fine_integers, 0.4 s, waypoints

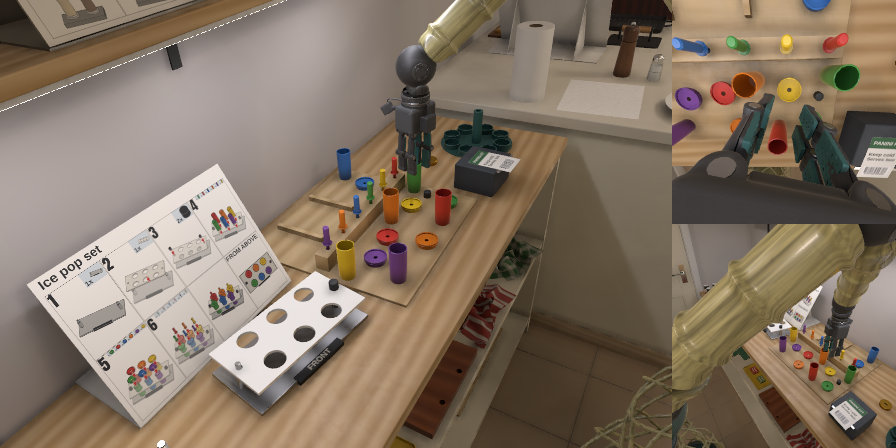R 688 -374 1013, 1 0 -100, -53 -85 -1, 36. Base. Camera 493 711 1616, 29 -76 -58, -95 -30 -8
68834,-37433,101264,-30168,8586,-141,3598,0,0,0

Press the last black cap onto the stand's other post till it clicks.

66950,-44958,99054,-30220,8753,-138,3598,2,0,2
